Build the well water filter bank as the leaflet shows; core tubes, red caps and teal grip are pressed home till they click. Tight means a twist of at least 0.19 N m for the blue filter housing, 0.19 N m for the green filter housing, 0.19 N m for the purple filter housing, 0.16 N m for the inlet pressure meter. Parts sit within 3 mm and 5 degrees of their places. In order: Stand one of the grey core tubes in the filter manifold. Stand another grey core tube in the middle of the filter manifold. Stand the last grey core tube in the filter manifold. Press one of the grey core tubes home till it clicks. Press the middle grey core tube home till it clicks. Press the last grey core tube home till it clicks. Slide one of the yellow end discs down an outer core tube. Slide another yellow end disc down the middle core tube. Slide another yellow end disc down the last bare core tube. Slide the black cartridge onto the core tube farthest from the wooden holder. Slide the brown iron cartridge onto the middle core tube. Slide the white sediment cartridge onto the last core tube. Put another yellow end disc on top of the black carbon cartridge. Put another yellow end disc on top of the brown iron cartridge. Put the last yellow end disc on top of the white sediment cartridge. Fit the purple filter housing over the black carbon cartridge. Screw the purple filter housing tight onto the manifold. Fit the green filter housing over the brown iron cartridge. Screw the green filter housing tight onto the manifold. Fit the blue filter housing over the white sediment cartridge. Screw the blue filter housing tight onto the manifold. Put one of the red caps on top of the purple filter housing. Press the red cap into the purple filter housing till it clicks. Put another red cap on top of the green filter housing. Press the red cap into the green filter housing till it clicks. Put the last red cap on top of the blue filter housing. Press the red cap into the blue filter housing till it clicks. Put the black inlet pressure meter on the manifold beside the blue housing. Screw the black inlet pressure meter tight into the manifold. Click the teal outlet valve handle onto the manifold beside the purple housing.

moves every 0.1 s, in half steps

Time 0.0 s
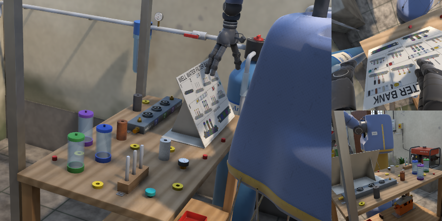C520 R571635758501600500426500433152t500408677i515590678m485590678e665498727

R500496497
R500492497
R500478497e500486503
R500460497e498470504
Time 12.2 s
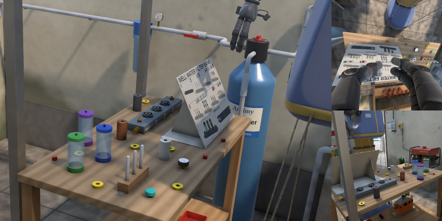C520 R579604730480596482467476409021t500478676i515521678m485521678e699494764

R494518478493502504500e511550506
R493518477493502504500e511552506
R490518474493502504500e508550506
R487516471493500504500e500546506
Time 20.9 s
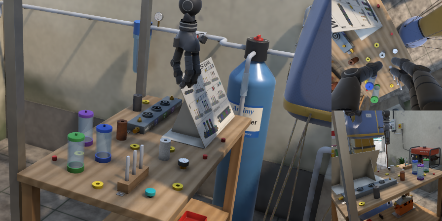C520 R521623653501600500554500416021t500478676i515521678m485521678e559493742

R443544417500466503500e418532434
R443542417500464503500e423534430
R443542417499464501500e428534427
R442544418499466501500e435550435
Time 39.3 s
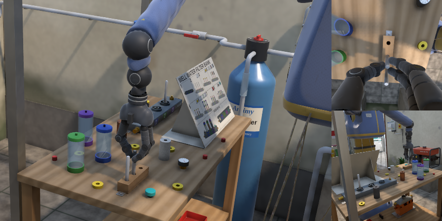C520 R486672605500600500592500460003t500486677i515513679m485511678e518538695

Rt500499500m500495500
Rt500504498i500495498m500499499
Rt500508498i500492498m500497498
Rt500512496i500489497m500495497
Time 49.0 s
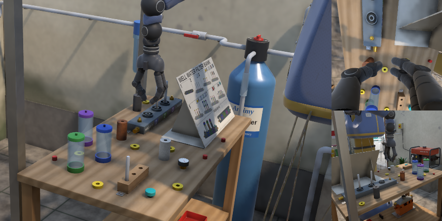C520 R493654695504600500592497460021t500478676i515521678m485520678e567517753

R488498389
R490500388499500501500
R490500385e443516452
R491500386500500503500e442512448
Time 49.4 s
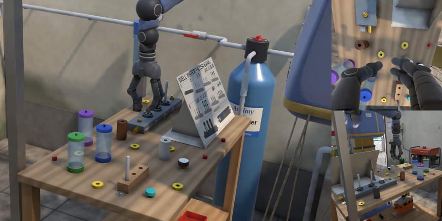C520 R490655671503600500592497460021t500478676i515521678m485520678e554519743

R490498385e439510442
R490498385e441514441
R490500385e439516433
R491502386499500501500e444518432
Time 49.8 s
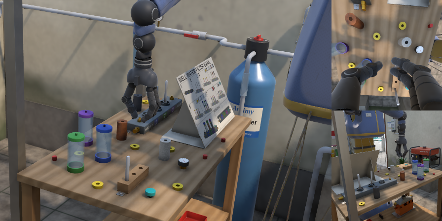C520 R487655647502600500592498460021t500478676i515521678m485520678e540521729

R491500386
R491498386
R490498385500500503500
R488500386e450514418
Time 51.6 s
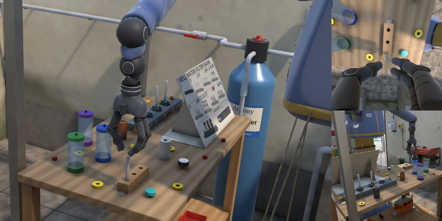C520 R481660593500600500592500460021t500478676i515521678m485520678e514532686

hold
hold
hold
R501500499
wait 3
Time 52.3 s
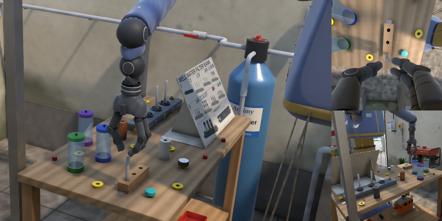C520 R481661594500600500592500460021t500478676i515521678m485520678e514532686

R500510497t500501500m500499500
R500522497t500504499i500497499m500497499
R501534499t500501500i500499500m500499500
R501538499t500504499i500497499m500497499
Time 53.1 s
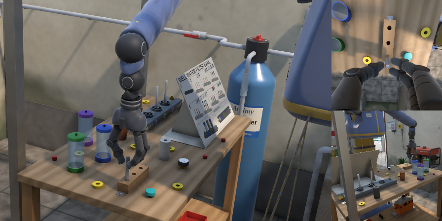C520 R481672594500600500592500460013t500482676i515518677m485517677e514539684

Rt500503501m500496501
Rt500504500i500496500m500495500
Rt500505500i500495500m500494500
Rt500505500i500495500m500494500
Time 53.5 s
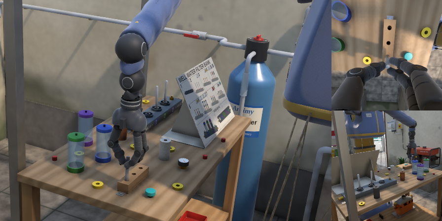C520 R481672594500600500592500460003t500487677i515515678m485510678e514539685

Rt500501500i500499500m500499500
Rt500503498i500497498m500498498
Rt500507496i500494497m500496497
Rt500509496i500492497m500495497
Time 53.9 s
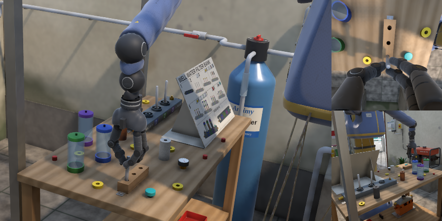C520 R481672594500600500592500460001t500488676i515515678m485508677e514539685

R502496496
R503480497t500506498
R501460499t500502499i500495498m500501501
R500448500t500501499m500502501
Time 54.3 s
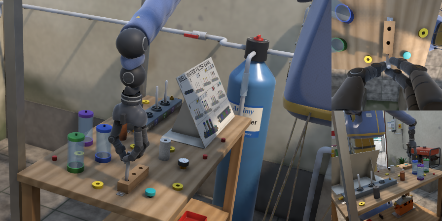C520 R481667594499600500592501460000t500489676i515515678m485505676e514537686

R501446504
R504452534t500502499
R505462568500500497500i500496499
R505474595t500503499e532472579
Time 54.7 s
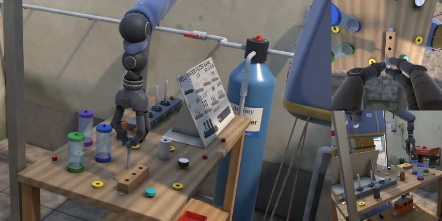C520 R481658601500600500592500460000t500488676i515514678m485507676e517530693

R508484607
R508490609
R508492609501500499500
R508494607
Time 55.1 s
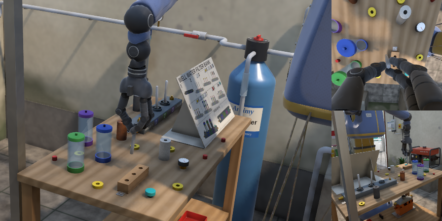C520 R483656625500600500592499460000t500488676i515515678m485507676e527525712

R508496607e550486576
R508496607500500497500e552486572
R506494608e552486566
R508494609
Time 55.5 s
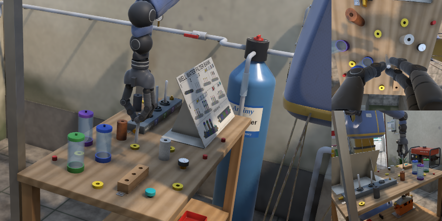C520 R485655651502600500592498460000t500488676i515515678m485507676e539522728

R506492608501500499500
R508496607503500497500
R506496608
R506494608501500499500e554488551
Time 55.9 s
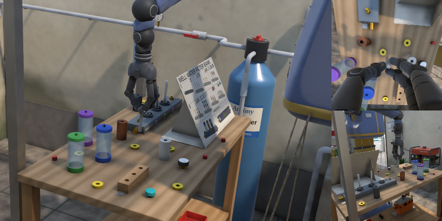C520 R487655675503600500592497460000t500488676i515515678m485507676e551520741

R506492608e556488549
R508492607501500499500e554490545
R509496608e549492539
R508494609501500499500
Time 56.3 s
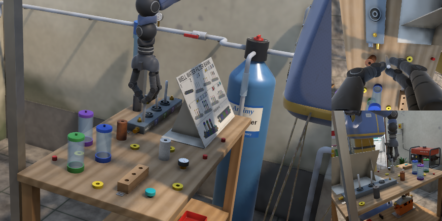C520 R489654699504600500592496460000t500488676i515515678m485507676e563517751

R506492608501502499500
R509498608
R506492608501500499500
R508492607e536496522
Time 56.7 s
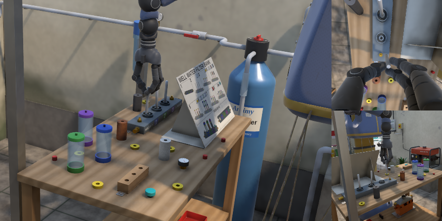C520 R491654722505600500591495460000t500488676i515515678m485507676e574516758

R508496601501500499500t500502500i500495498e528494515
R508506580
R502516550
R502524520t500503499i500495498
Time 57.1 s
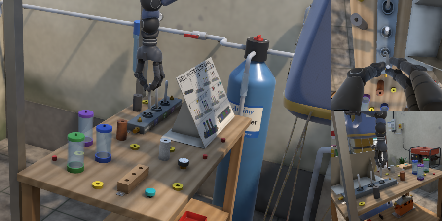C520 R492656738506600500591494460000t500488677i515514678m485507676e579516760

R500520503t500502499
R502512496t500503499
R502506496
hold
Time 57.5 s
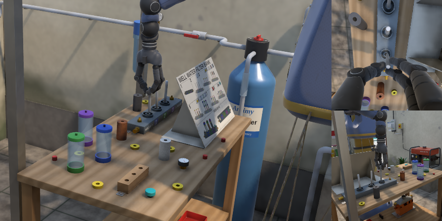C520 R492659738506600500591494460000t500488676i515514678m485507676e578518760

hold
hold
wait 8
R503498500500500503500
R503500503498500510500
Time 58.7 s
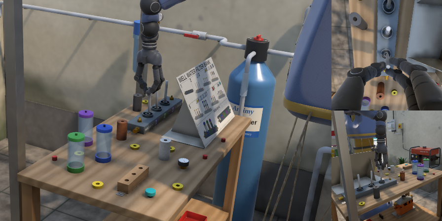C520 R492659738506600500591495460000t500488676i515514678m485507676e579518761

R503502503498500510500
R503504500498500507500i500494498m500499500
R500506497i500495498
R500508497
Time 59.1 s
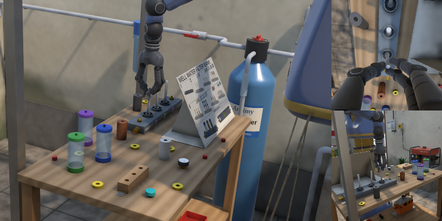C520 R492661739500600499592499460000t500488677i515514678m485506676e583520763

R500506497
R503506497m500501500
R503508497
R503508497
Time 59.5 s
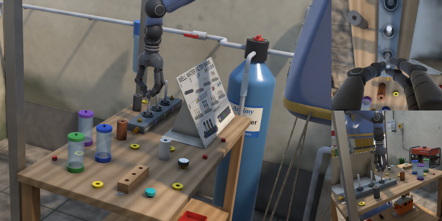C520 R492663738500600499592499460000t500488677i515514678m485506676e582521763

R500508497
R500508497
hold
R503496497t500504498i500494498m500499500
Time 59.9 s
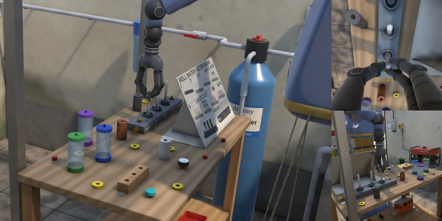C520 R492665738500600499592500460000t500488676i515514677m485507676e582522763

hold
hold
Rm500499500
hold
hold
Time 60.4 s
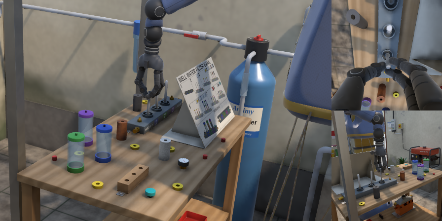C520 R492665738500600499592499460000t500488676i515514677m485506676e582522763

R500496497t500502500i500496499m500502501
Rt500489505i500512505m500519507
Rt500457509i500536508m500541510
Rt500437505i500555506m500567504
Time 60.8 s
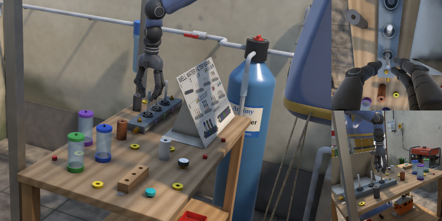C520 R492665738500600499592499460045t500465684i515534684m485531685e582522763

Rt500439498i500557499m500567496
Rt500460493i500544493
Rt500477493i500527493m500525493
Rt500490496i500514495
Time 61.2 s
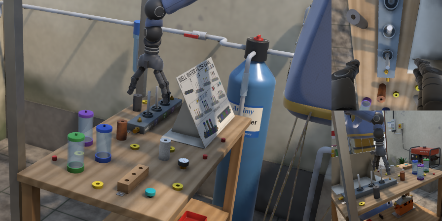C520 R492665738500600499592499460152t500412678i515586680m485588679e582522763

Rt500494498
Rt500497498
R503504497t500505499i500494500m500494500
R504518499t500511500i500488500m500488500
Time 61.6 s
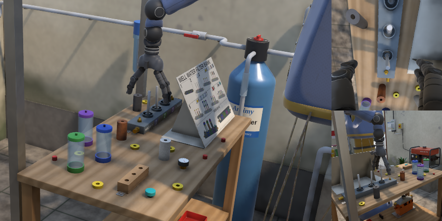C520 R492665738500600499592499460152t500410677i515589678m485589678e582522763

R506536500t500512500i500489500
R507550502t500510499i500490499m500490499
R507560502503500500500t500507499i500490499m500490499
R503562500t500506500i500496500m500491500
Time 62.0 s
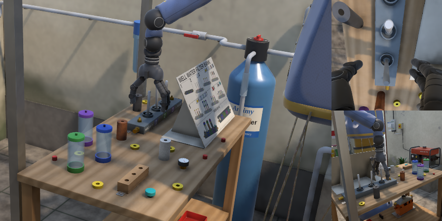C520 R493677740501600500591499460125t500425676i515572678m485572678e581529762

R502558496t500506500i500495500m500495500
R500546497t500497500e485528489
R503532497t500500501i500493500m500496500
R500512497t500502500i500498500m500499500
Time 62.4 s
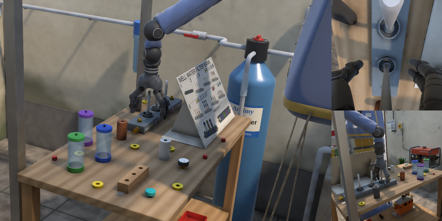C520 R493686739501600500592499460121t500425677i515569678m485569678e577534760

Rt500502500i500499500m500499500
R501496499t500506500i500497500m500496500
Rt500502500i500501500m500501500
R501498499m500501500
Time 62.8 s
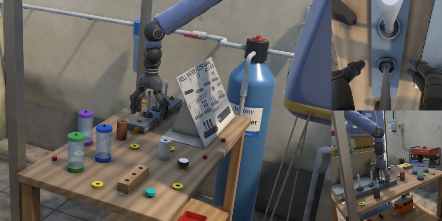C520 R493687739500600500592500460113t500431677i515566678m485566678e578535760

R500502497
R500508497
R502510496
R503508497
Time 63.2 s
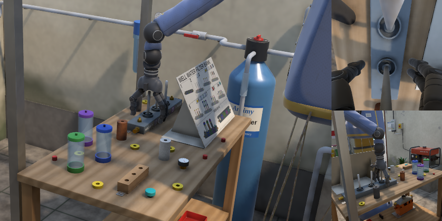C520 R493689739500600500591500460115t500430677i515568678m485568678e577536760

R503508497
R501514499
R500518497
R503522497
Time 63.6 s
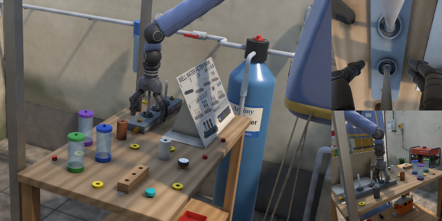C520 R493689739500600500591500460115t500430677i515568678m485568678e577537759

R503524497
R504530499
R504534499
R501498499
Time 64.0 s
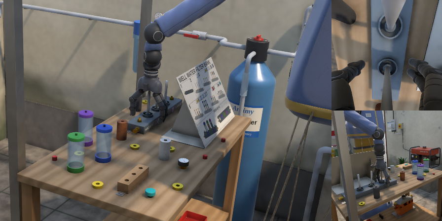C520 R493689739499600500591501460115t500430677i515568678m485568678e577537759

R503498497
R500502497500500500500
hold
hold
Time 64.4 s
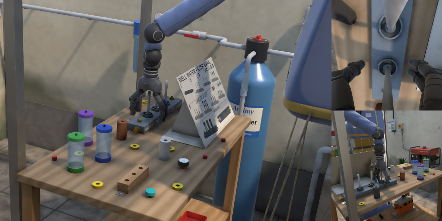C520 R493689740499600500591501460115t500430677i515568678m485568678e578537760

hold
R508490506
R515482519
R522482542500498500500
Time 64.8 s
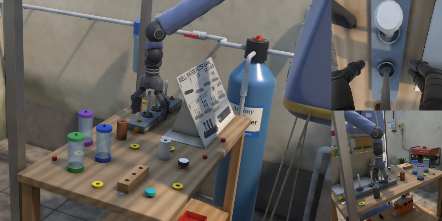C520 R494688742500600500591500460115t500430677i515568678m485568678e579536761

R530486559
R535492568
R534494567e528498515
R524500551e512498508
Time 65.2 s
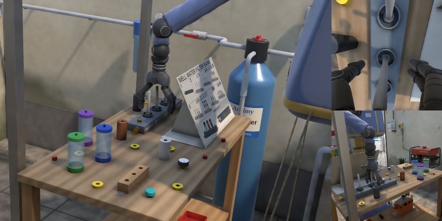C520 R502686757500600500592500460115t500430677i515568678m485568678e587534765

R514504533e506506503
R506504513
hold
hold
hold
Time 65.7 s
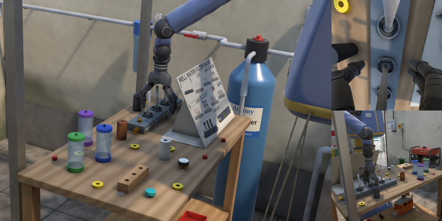C520 R503687760500600500592500460115t500430677i515568678m485568678e589534766

hold
R501498499499500499500
R501502499
R500506497
R500508497
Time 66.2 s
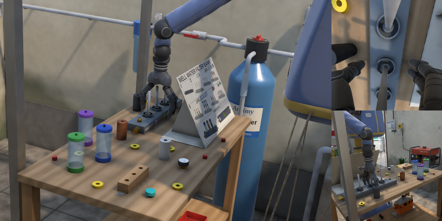C520 R503688760501600499592499460115t500430677i515568678m485568678e589534766

R502508496
R503512497
R503516497
R504518499
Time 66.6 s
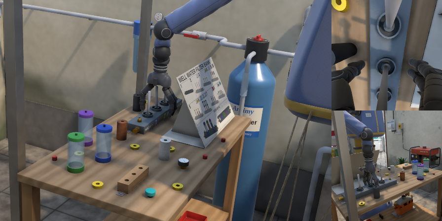C520 R503689760500600499592500460115t500430677i515568678m485568678e588535765

R504522499
R504528499501500499500
R507532499
R501498499500500500500
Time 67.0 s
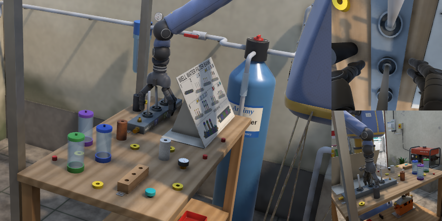C520 R502689760500600500592500461115t500430677i515568678m485568678e587536765

hold
R500504500
hold
hold
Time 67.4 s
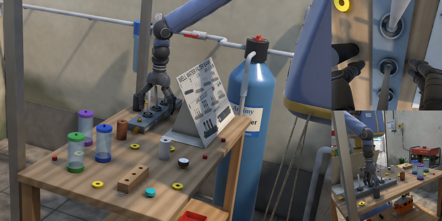C520 R502689761500600499592500461115t500430677i515568678m485568678e588535765

hold
hold
hold
R503508497
